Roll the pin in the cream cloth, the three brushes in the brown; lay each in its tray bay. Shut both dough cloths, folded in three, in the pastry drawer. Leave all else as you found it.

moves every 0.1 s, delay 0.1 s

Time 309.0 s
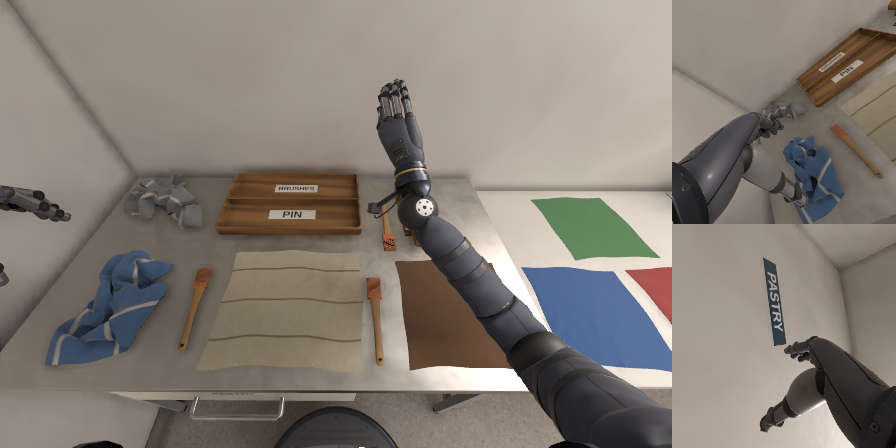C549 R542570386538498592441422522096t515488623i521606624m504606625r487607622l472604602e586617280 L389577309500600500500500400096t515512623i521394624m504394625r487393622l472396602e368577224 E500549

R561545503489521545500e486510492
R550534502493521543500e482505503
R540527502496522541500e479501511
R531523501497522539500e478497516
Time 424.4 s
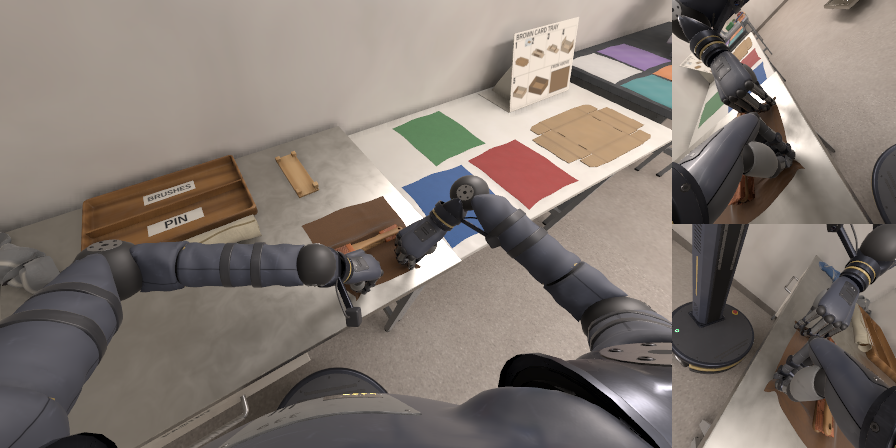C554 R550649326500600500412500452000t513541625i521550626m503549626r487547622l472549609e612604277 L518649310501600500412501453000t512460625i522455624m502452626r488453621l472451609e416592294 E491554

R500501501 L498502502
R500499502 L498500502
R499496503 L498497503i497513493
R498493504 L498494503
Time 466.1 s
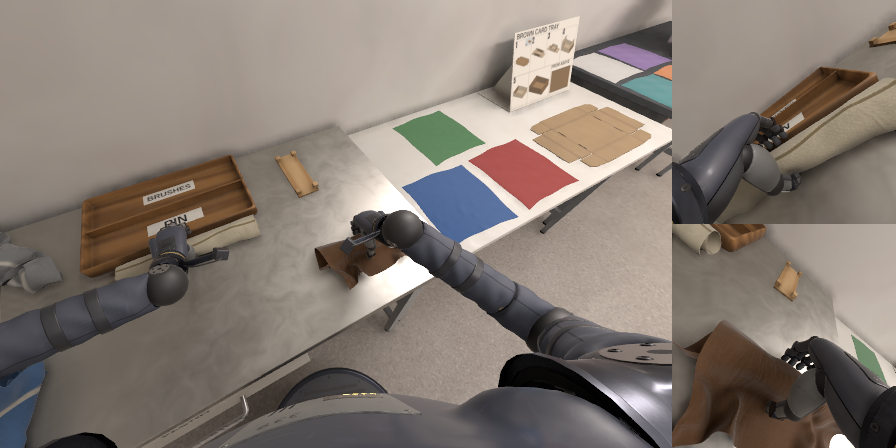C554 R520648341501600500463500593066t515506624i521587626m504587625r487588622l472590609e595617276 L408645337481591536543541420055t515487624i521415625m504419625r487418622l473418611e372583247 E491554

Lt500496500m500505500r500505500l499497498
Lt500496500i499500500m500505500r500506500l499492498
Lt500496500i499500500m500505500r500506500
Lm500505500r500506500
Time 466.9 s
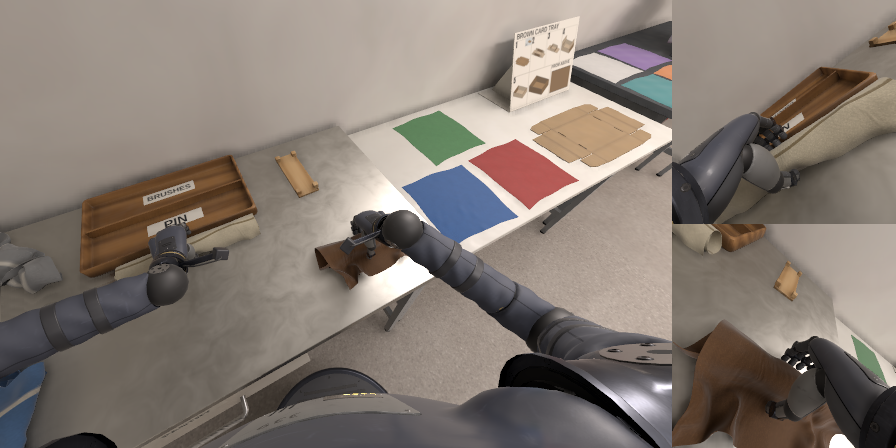C554 R520648341501600500463500593066t515506624i521587626m504587625r487588622l472590609e595617276 L408645337481591536543541420047t515483625i521415625m504427626r487428622l472410609e372583247 E491554

Lt501476495i500512499m500507498l500501500
Lt502468491i499517498m500510497r501500500
Lr501504499l500502500
L500502499499499500500t502473491i500516498m501515496r501504499l500502501
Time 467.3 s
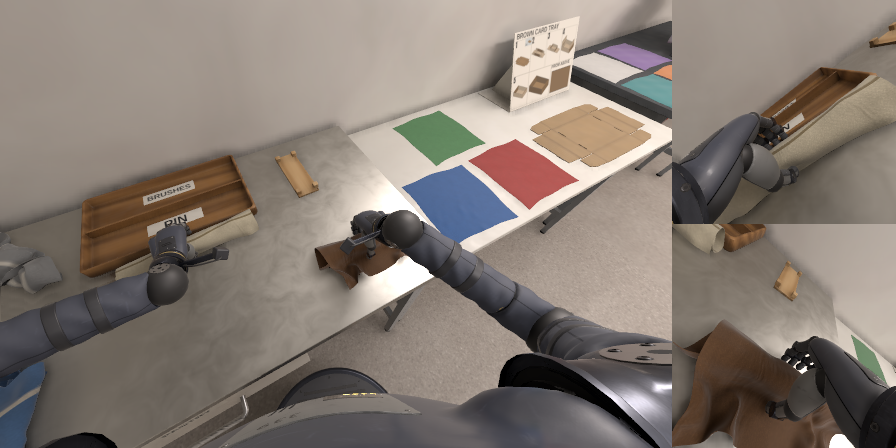C554 R520648341501600500463500593066t515506624i521587626m504587625r487588622l472590609e595617276 L408644337481591537543542420041t516477624i521418625m504424626r487425622l473411609e372583247 E491554

Lt502473491m501517496l500503501
L500502500i500512498r500504499l500502500
Li499513498l500499500
Rt500504500i500498500m500497500r500497500l500496501 Lt502472491l500499500
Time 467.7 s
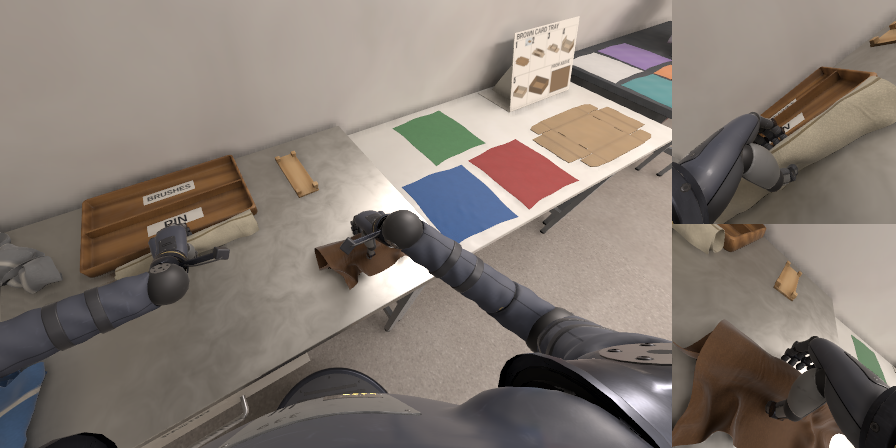C554 R520648341501600500463500593066t515506624i521587626m504587625r487588622l472590609e595617276 L408644337480591536544541420038t516476624i521422625m504423626r488425622l473414610e372583248 E491554

Rt500505500i500496500m500495500r500495500l500493501 Lm500517496
Rt500505500m500495500l500494500 Ll501500500
Rt500505500i500496500m500495500r500495500l500496500 Ll500499500
Rt500504500i500496500m500495500r500495500l500496500 Li500513498m501518495
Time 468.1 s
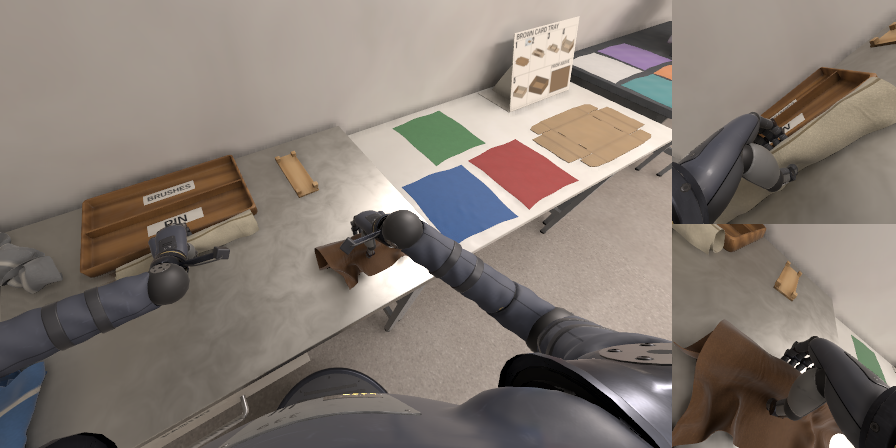C554 R520648341501600500463500593058t515511624i521584626m504583625r487584622l472583610e595617276 L408644337480591536544541420037t516475624i520423625m503424627r487426621l473413610e372583248 E491554

Rt500504500i500495500m500495500r500495500l500495500 Ll500499500
Rt500504500i500495500m500495500r500495500
Rt500504500i500495500m500495500r500495500l500496500
Rt500504500i500495500m500495500r500495500l500495500
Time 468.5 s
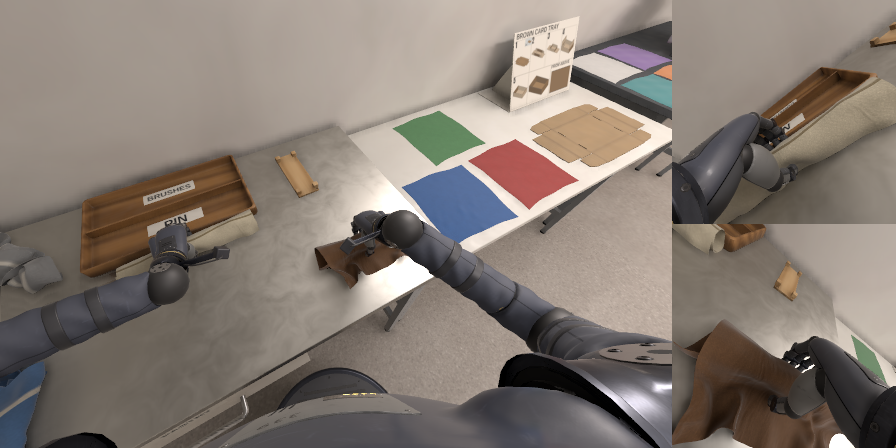C554 R520648341501600500463500593048t515515624i521579626m504577625r487578622l472578609e595617276 L408644337480591536544541420037t516476624i521423625m503424627r487426621l472411609e372583248 E491554

Rt500504500i500494500m500495500r500494500l500495500
Rt500504500i500494500m500495500r500494500l500495500
Rt500504500i500494500m500494500r500494500l500495500
Rt500504500i500494500m500495500r500494500l500495500
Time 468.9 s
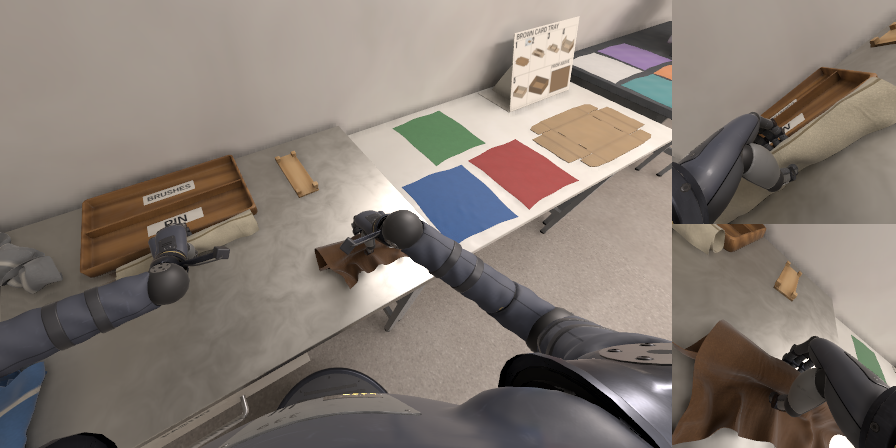C554 R520648341501600500463500593037t515520624i521572626m504571626r487571622l472573609e595617276 L408644337480591536544541420037t516476624i521423625m503424627r487426621l473411609e372583248 E491554

Rt500504500i500494500m500494500r500494500l500495500
Rt500505500i500493500m500494500r500494500l500494500
Rt500506500i500493500m500494500r500494500l500494500
Rt500502499i500492499m500493499r500494499l501494500
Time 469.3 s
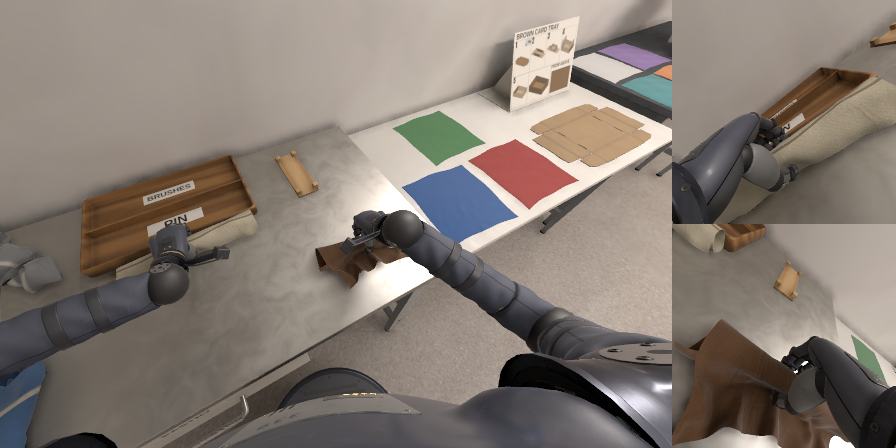C554 R520648341501600500463500593029t515522625i521566626m504565626r487565622l472566609e595617276 L408644337480591536544541420037t517476624i521423625m503424627r487426621l473411609e372583248 E491554

Rt500503499i500491499m500493499r500493499l501494500
Ri500491499m500492499r501493499l500494500
Rt499504499i500491499m500493499r501494500l500495500
Ri500497499m501492499r500493499l500494500
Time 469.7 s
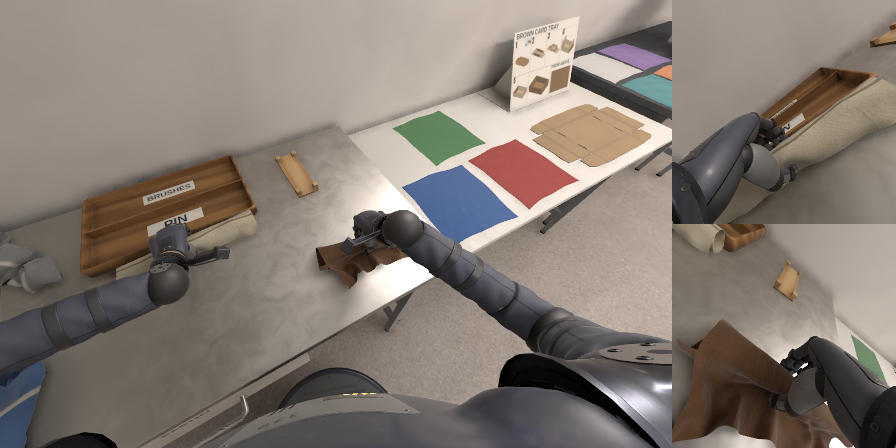C554 R520648341501600500463500593028t516517625i521561627m503560626r487559622l473558609e595617276 L408644337480591536544541420037t517476624i521423625m503424627r487426621l473411609e372583248 E491554

Rm501492499r500493499l500494500
Ri500495498m500497498r500492499
Rt500514498i500491498m500496497
Rt500522496i500488496m500494496r501495498
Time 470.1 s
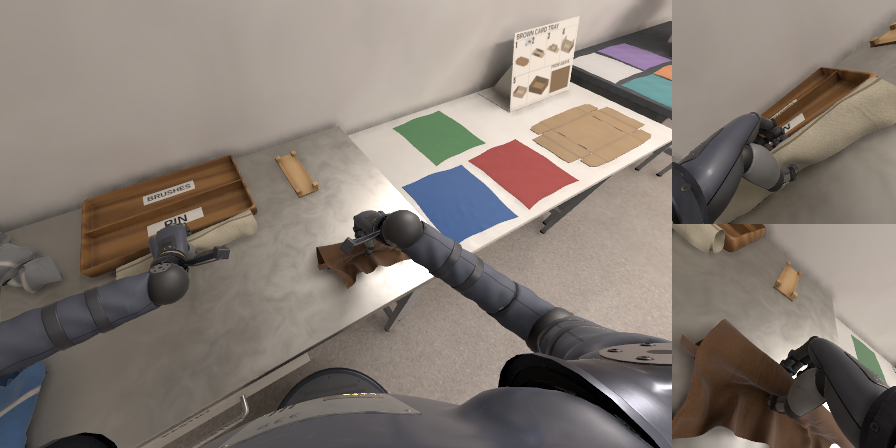C554 R520648341501600500463500593028t516514625i521558626m504556627r487555623l472551610e595617276 L408644337480591536544541420037t517476624i521423625m503424627r487426621l473411609e372583248 E491554

Rt500528494i499486495m501493496r502493497
Ri499485495m501493497
Rt500529494r501495498
Rm500493497l500499500
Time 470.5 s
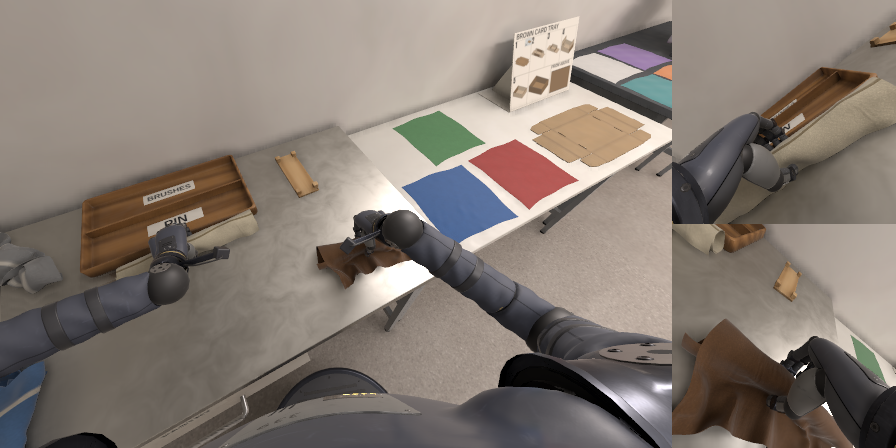C554 R520648341501600500463500593027t517514625i521558626m504555625r487553623l472551609e595617276 L408644337480591536544541420037t517476624i521423625m504424627r487426621l473411609e372583248 E491554

Rt500530494i498484494m500492497l500498500
Ri498483494
Rm501492497
Rt500531493m501491496
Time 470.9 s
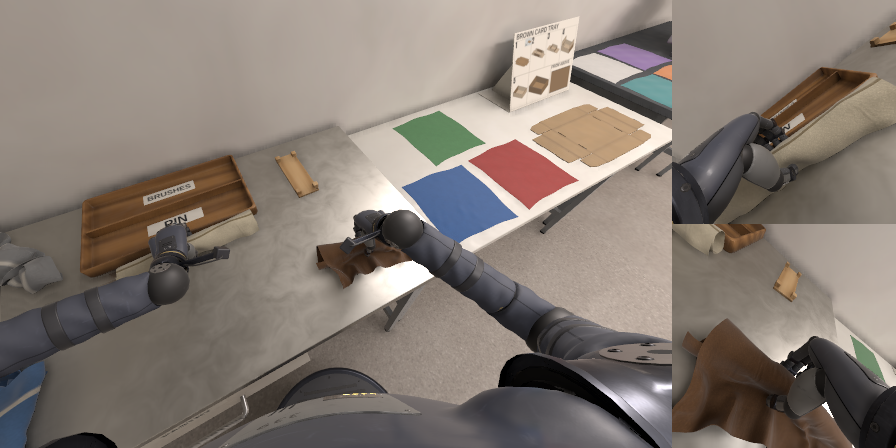C554 R520648342501600500463500593027t517514625i520558627m504555626r487553623l472549609e595617277 L408644337480591536544541420037t517476624i521423625m504424627r487426621l473411609e372583248 E491554

hold
Ri500483494
hold
R500502500
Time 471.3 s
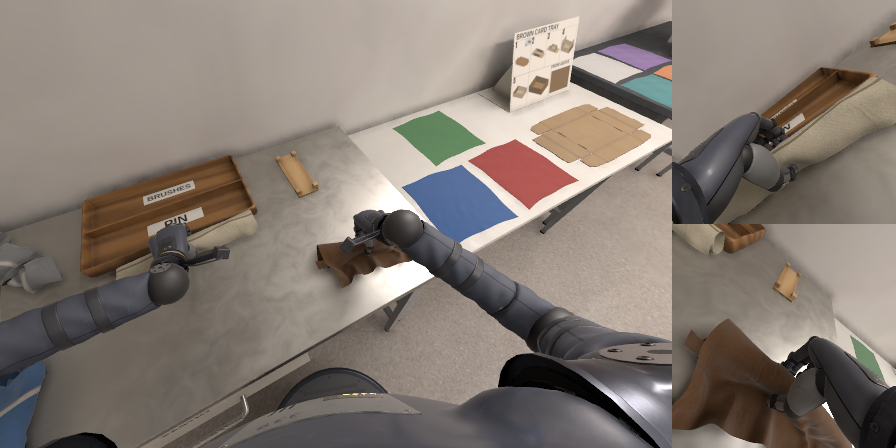C554 R520648342500600500463500593026t518514625i521557627m504554626r487552622l472549609e595617277 L408644337480591536544541420037t517476624i521423625m504424627r487426621l473411609e372583248 E491554

R500500500i498483494 L500502500
R500497500 L500500500
R500493500t499532493 L500497500
R500489500i498482493m500491496 L500494499
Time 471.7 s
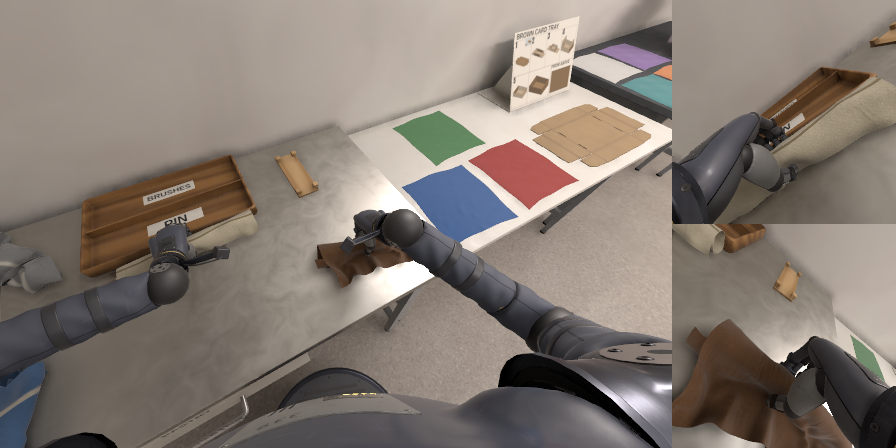C554 R520647341501600500463500593026t518514625i522557627m504554626r487552622l472549609e595617276 L408644337480591536544541420037t517476624i521423625m504424627r487426621l473411609e372583247 E491554

R500488500500500501500 L500491499r500503500e497492501
R500487500t499532493i499481493m500490496 L500489500t501471490i500512498r500503500e497492501
R500488500 L500490500500500500500t500476493i500509499m501515496
R500488500t500533493m501490496 L500491499t500482495i500506499m501513496
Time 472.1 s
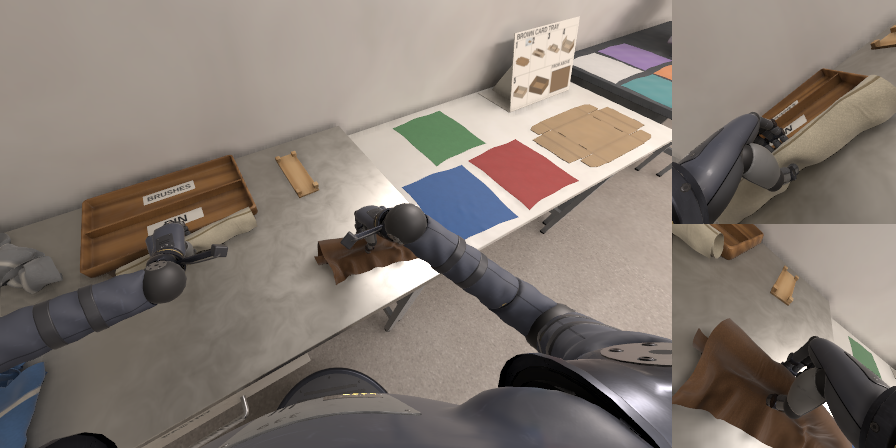C554 R520643341500600500464500593026t517515625i521557627m503554627r487552622l472549609e596616278 L408641336480591536544541420035t517475624i520424625m504426627r487429621l473411609e372581247 E491554

R500488500m502490496 L500489499t499487497i500503499m501512497r500501500
R500488500m502489496 L500491499t499498500i500499500m500506499l500499500
R500489499i495482493m501489495e501496507 L501493499t499502502i500500501m500502501
R500489499t500534493 L501493499500501500500t500499500i500502500m500502500
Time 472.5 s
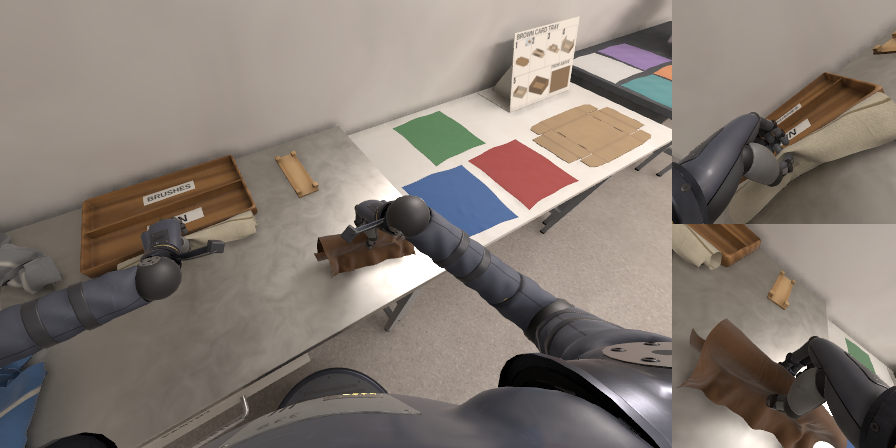C554 R520638341500600500464500593025t517514625i525555627m504554628r487553623l472549609e595615280 L408637336480591535544541420013t517462621i521428624m504438624r487430621l472411609e371579247 E491554

R500489500 L500492499t500495499i500504500m500503500r500501500
R500489500m501488494 L500493499t500494498i500504499m500504499
R499491500t500534492i499479492 L500495499t500494499i500504500
R500493500499500500500 L500496500t499509504i501500501m500501501r500503501l500502500
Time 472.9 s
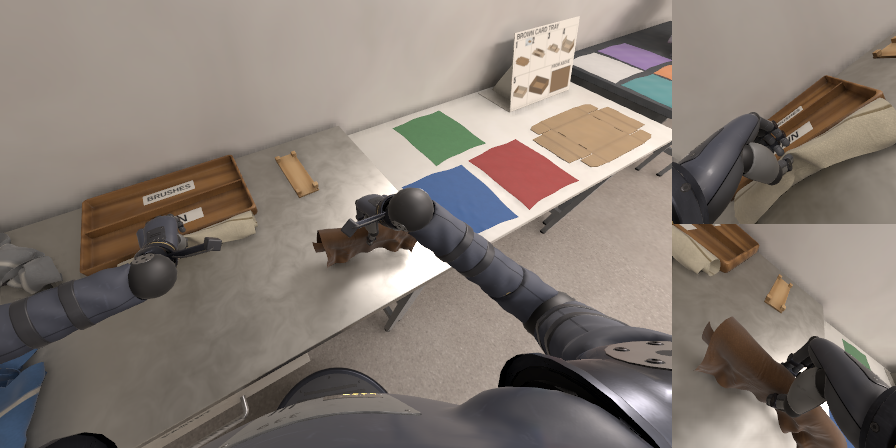C554 R520633341500600500463500593025t517515625i521557627m503554628r487551622l472549609e595614282 L408634336481591536543540419007t516459621i520432624m504441624r488431621l473411609e370578246 E491554

Lt499509504i501501501m500501502r500504501l500503500
R500499500i493483493 Lt499506503i500502501m500502502r500504500l500502500
Rt501537492m502488495 Lt500499501i500504501m500504501r500506500l499499499
R500499500i493483493 Li500504500m500505500r500506500l499497498
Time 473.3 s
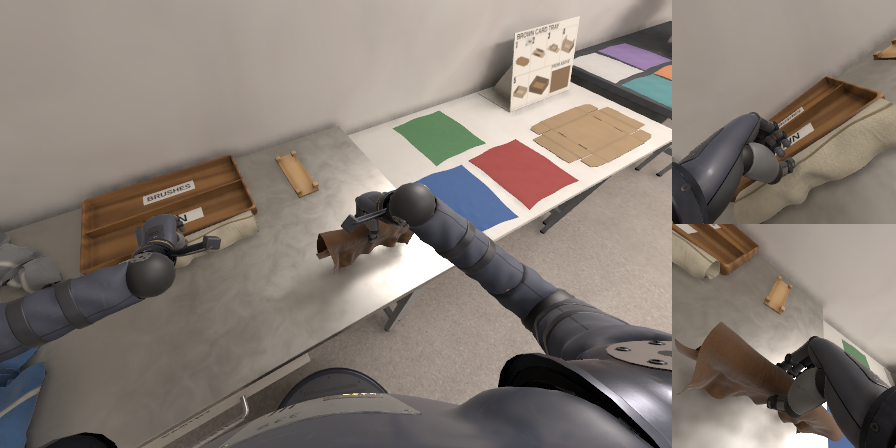C554 R520631341500600499463501593025t516513626i526554627m503554628r487552622l472549609e595613283 L408633336481591536543541419012t515465624i521434625m504443625r488435622l473417611e370578246 E491554

Lt500497500i500506500m500505500r500505500l499497498
Lt500496500i500506500r500506500l499492498
Ri503479493 Li500506500r500506500
Lt500496500i500506500r500506500l500493498
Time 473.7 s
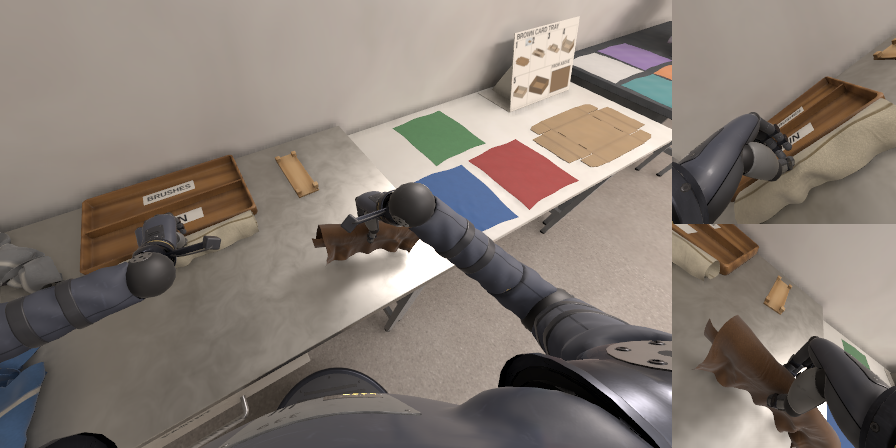C554 R520631341500600499463501593025t516515626i516556627m503554628r487551622l472549609e595613284 L408633336481591536543541419002t515462624i521440626m504449626r488441622l473416611e370578246 E491554

Lt500496500i500506500r500506500
Rm501487494 Li500506500
Lt500490496i499506497m500503498
Lt502479491i499511495m500506497l500501500
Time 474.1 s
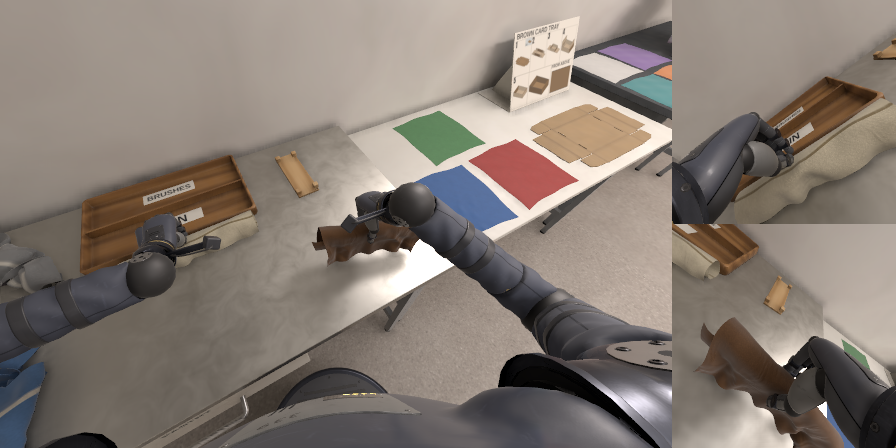C554 R520631341500600499463501593025t516514626i516555626m503553628r488550622l472549609e595613284 L408633336481591536543540419000t515458625i521446626m504449626r488449622l472410609e370578246 E491554

Li499510495
Lt501489496i500507497m500503498
Lt501499500i500502499m500500499l500501500
Rt501537491 Lt500500499
Lt500499499m500501500
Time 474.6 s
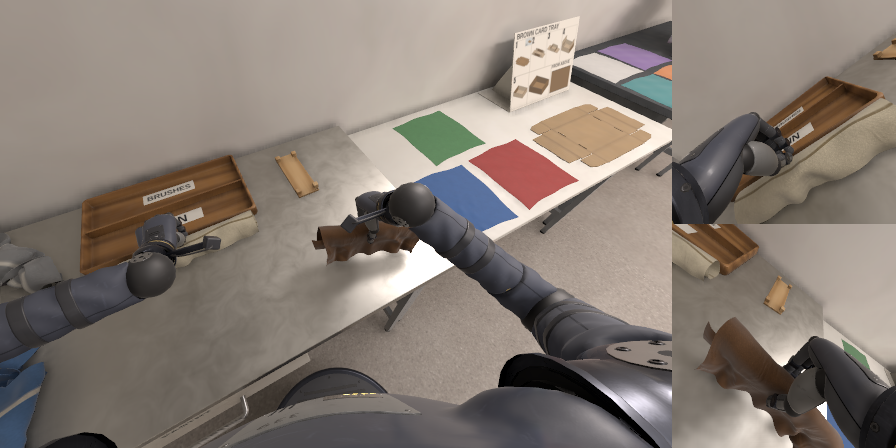C554 R520631341500600499463501593025t516514626i516555626m502552628r488550621l472549609e595613284 L408633336481591536543540419000t515455624i522446626m504450625r488449622l472411609e370578246 E491554

Ll500501500
hold
Rr500498499
Ll500501500
hold
Rm503489494
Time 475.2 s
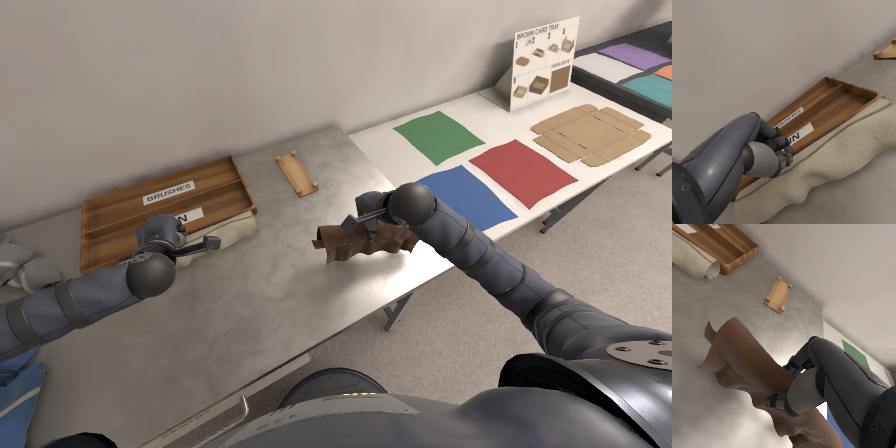C554 R520631341500600499463501593025t517514626i516555626m502552628r487549621l472549609e595613284 L408633336481591536543540419000t515456623i522446625m504450625r488449622l472413609e370578246 E491554

Ll500501500
hold
Lt501497499i499503499
hold
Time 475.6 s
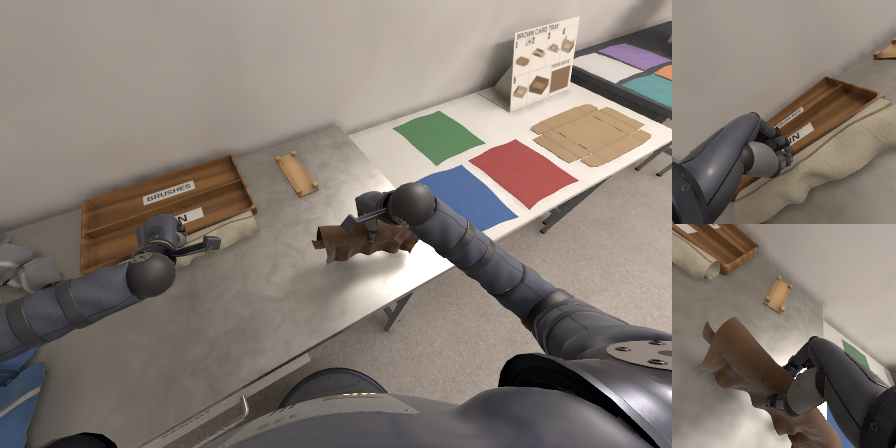C554 R520631341500600499463501593025t517514626i516555626m504552628r487549621l472549609e595613284 L408633336481591536543540419000t515456623i522446625m504450625r488449622l472415609e370578246 E491554

Ll500501500
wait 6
Lt500497499i500502499
hold
hold
hold
Li500503499
hold
hold
hold
hold
R500498500 L502497498499503500500t500498500i499502500m501500500r500499500
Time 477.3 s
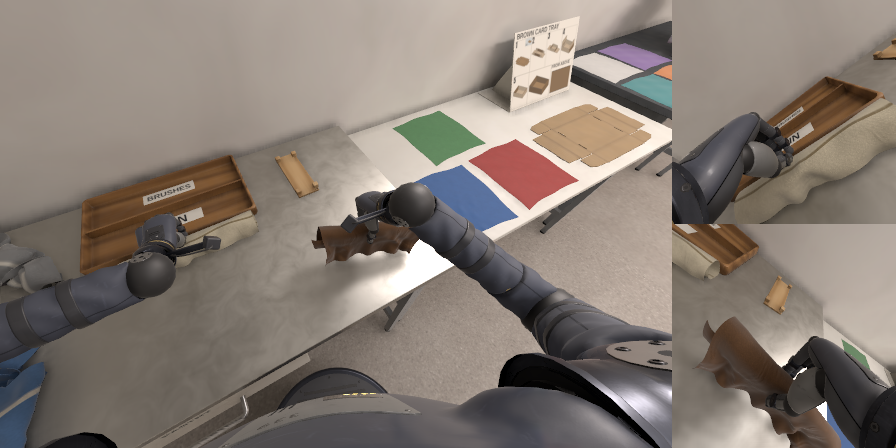C554 R520631341500600499463501593025t518513626i517554626m504552628r487549621l472549609e595613284 L408633336481591536543540419000t515456623i521446625m504450625r488449622l472416609e370578246 E491554

R499496500500501499500 L503494496498507500500t500509502i500492502m500489502r499491501l500498500
R497493501501502498500 L505492495497510500500t500527503i501476502m499472502r499474502l500496500
R496491501501503497500 L506490493497512500500t501533502i501471501m500464500r500464500l501496500
R496491501501503497500 L507489493496514499500t500529499i500474498r500472499l501496499
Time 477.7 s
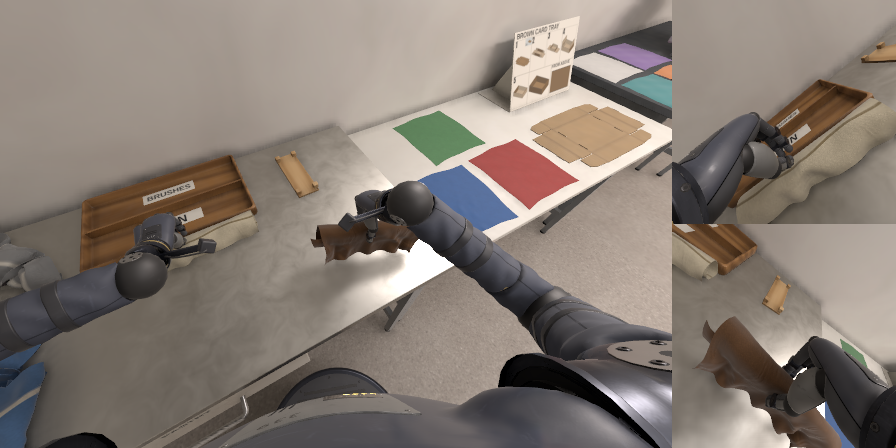C554 R519630342501600500465501594025t518513626i517554626m504552628r487549621l472549609e593613285 L410631335484592535536538415013t515466626i521437627m504438627r487439623l472413609e368574244 E491554

R496492502501502497500 L507489493496514499500t500517498i499485498m501486498r501486498l501499500
R497491502500502497500 L508489493496514500500m500495499r500495499l500499500
R497491502500503497500 L508489493496515500500
R497492502501503497500 L507489493496514499500l500499500
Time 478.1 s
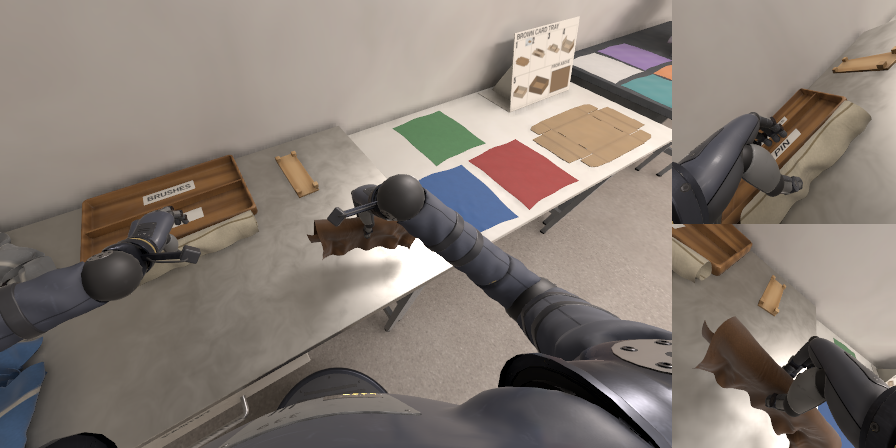C554 R518626342506600500469502595025t518513626i517554626m504552628r487549621l472549609e589613289 L413626331491594532517533407068t515494625i521411626m504411626r487412622l473410609e366568238 E491554

R496492501501503497500 L507489493496514499500
R496491502501503497500 L507490493496514500500
R497491502501502497500 L507490493496514500500
R497492502501502497500 L507490493495514499500
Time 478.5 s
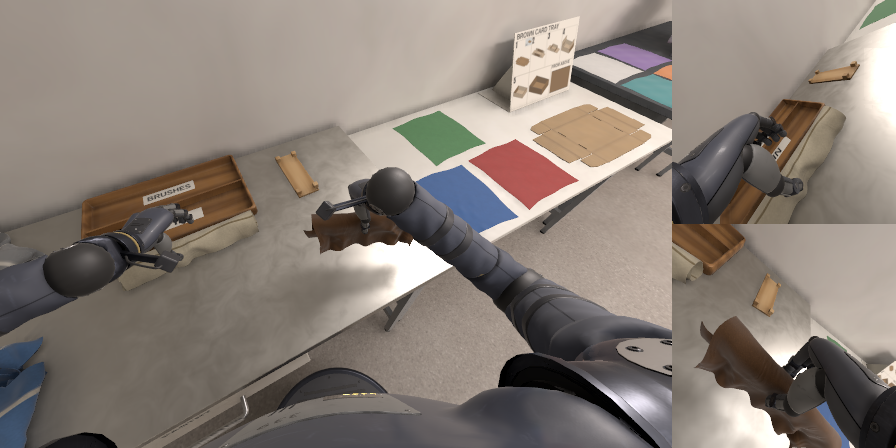C554 R517622343511599502473501596025t518513626i517554626m504552628r487549621l472549609e584612293 L417622328498596527496527404069t515495625i521411626m504411625r487411622l473410609e364562233 E491554

R497492502501503497500 L507489493496514499500
R496491501500503497500 L507489493496514500500
R496491501500502498500 L507490493496513500500
R497493502501502498500 L506491495497511499500
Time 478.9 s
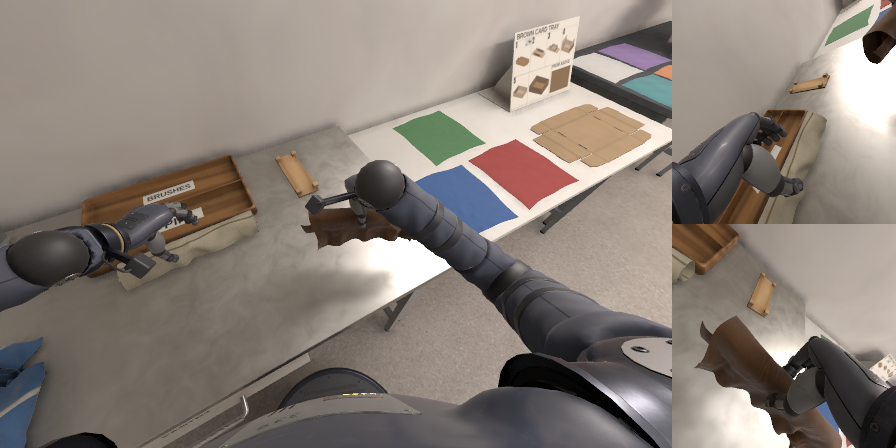C554 R515619344515599502477501597025t518513626i517554626m504552628r487549621l472549609e580611297 L420617325503598520475521405069t515495625i521411626m504411625r487411622l473410609e364557230 E491554

R498495501 L505494497498508499500
R499498500500501499500 L503497498499504500500
R500499500 L501499499
hold
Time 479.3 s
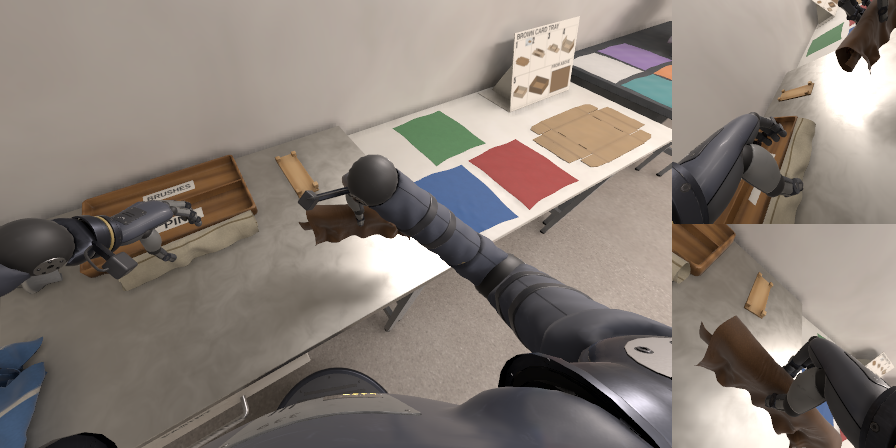C554 R514617345517598502479501598025t518513626i517554626m504552628r487549621l472549609e577610299 L422614323506598517464518408069t515495625i521411626m504411625r487411622l473410609e364556229 E491554

hold
hold
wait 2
B500500501
B501500503
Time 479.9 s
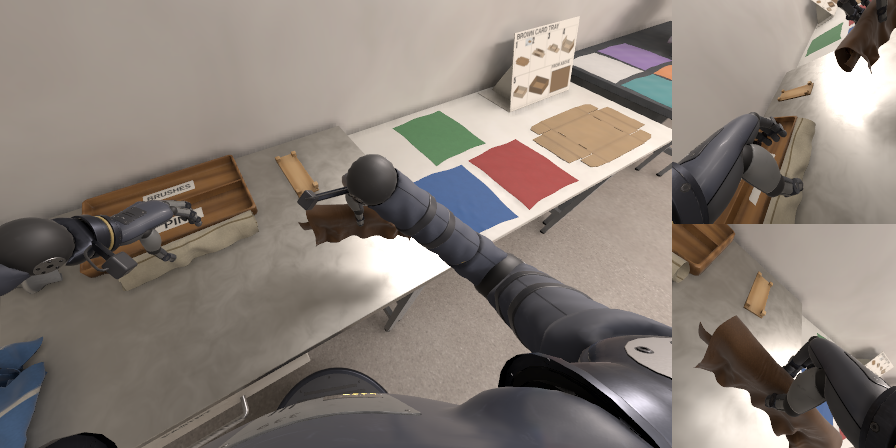C554 R514617345517598502479501598025t518513626i517554626m504552628r487549621l472549609e577610299 L422614323506598516464518408069t515495625i521411626m504411625r487411622l473410609e364556230 E491554

B501500504
B501500505
B501500506
B501500507
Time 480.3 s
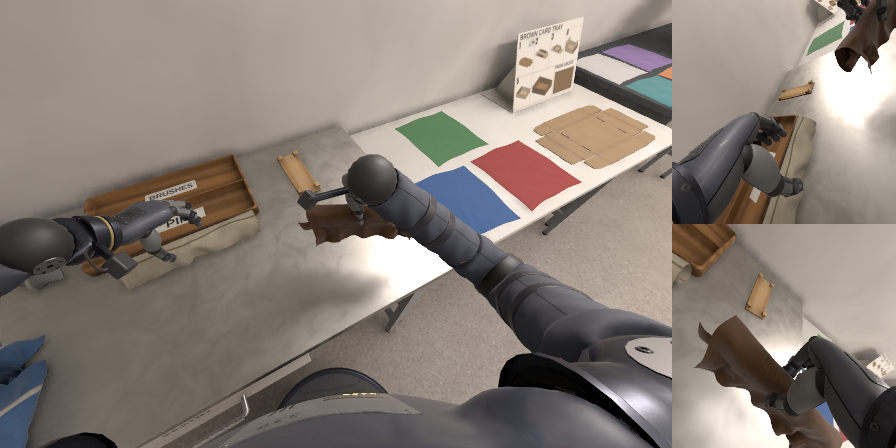C554 R514617345517598502479501598025t518513626i517554626m504552628r487549621l472549609e577610299 L422614323506598516464518408069t515495625i521411626m504411625r487411622l473410609e364556229 E491554

B501500507
B502500508
B502500509
B502500510
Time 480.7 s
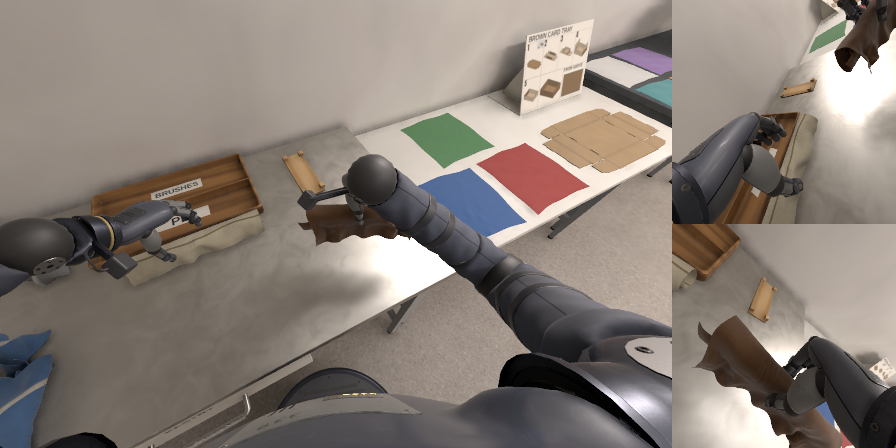C554 R514617345517598502479501598024t518513626i517554626m504552628r487549621l472549609e577610299 L422614323506598516464518408069t515495625i521411626m504411625r487411622l473410609e363556230 E491554

B502500511
B502500512
B502500513
B503500513
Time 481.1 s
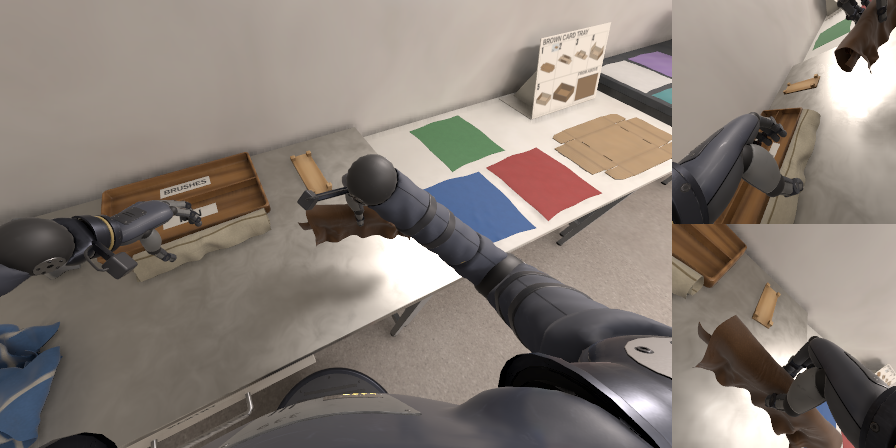C554 R514617345517598502479501598024t518514626i517554626m504552628r487549621l472549609e577610299 L422614323506598516464518408069t515495625i521411626m504411625r487411622l473410609e364556230 E491554

B503500514
B503500514
B503500515
B503500516
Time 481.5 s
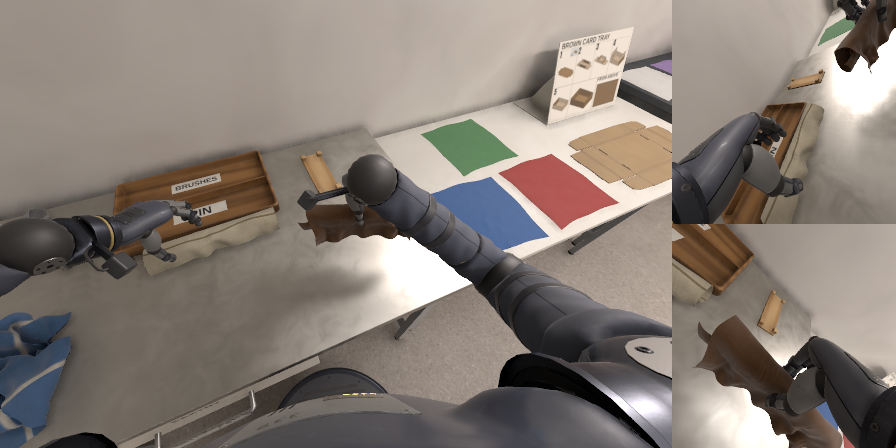C554 R514617345517598502479501598024t518514626i517554626m504552628r487549621l472549609e577610299 L422614323506598516464518408069t515495625i521411626m504411625r487411622l473410609e364556229 E491554

B503500517
B503500516
B503500516
B504500517
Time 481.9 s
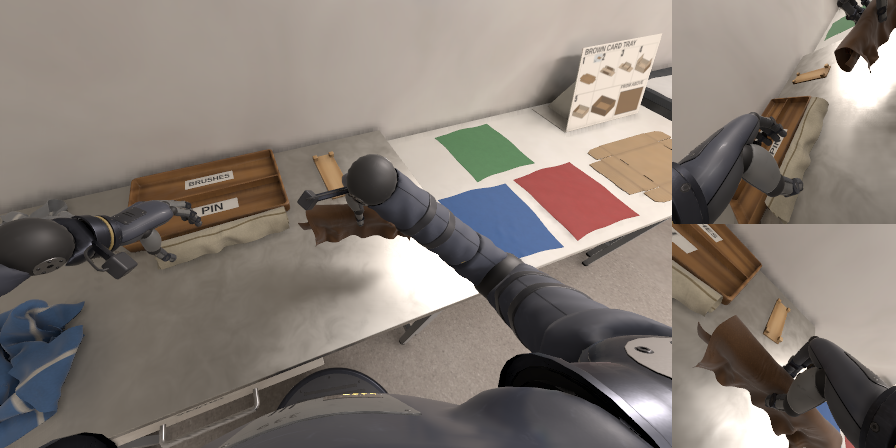C554 R514617345517598502480501598024t518514626i517554626m504552628r487549621l472549609e577610299 L422614323506598516464518408069t515495625i521411626m504411625r487411622l473410609e364556230 E491554

B504500518
B503500518
B503500518
B504500518
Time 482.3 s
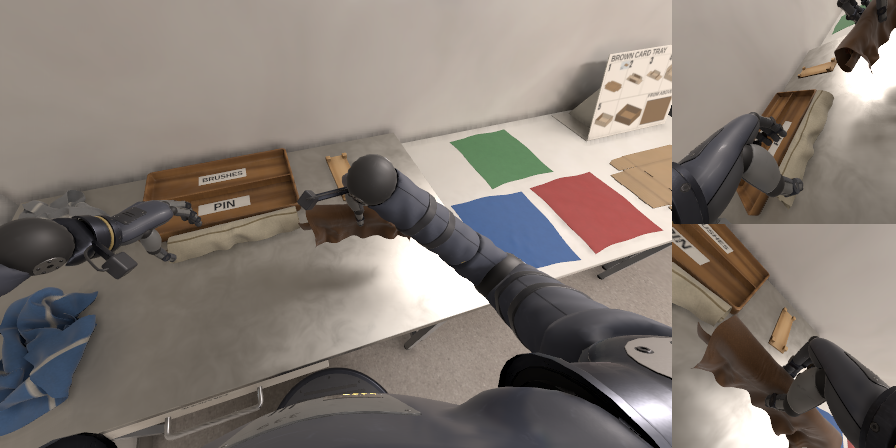C554 R514617345517598502480501598024t518514626i517554626m504552628r487549621l472549609e577610299 L422614323506598516464518408069t515495625i521411626m504411625r487411622l473410609e364556229 E491554

B504500518
B503500517
B503500517
B504500517
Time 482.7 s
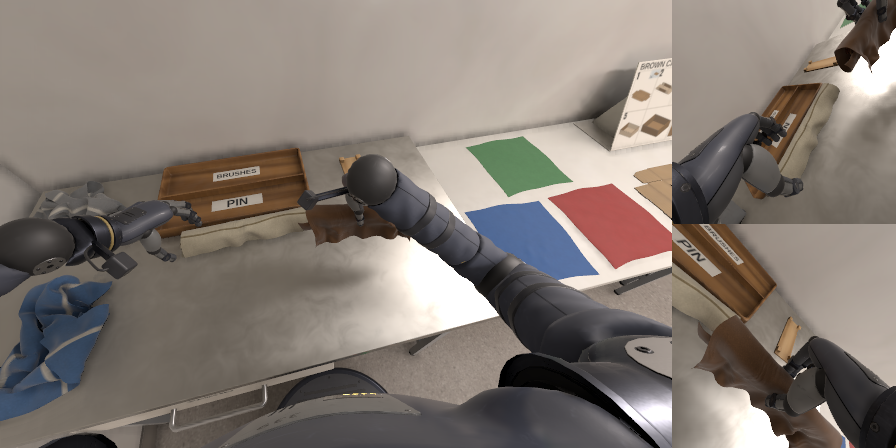C554 R514617345517598502480501598024t518514626i517554626m504552628r487549621l472549609e577610299 L422614323506598516464518408069t515495625i521411626m504411625r487411622l473410609e364556229 E491554

B504500517
B503500517
B503500517
B503500516
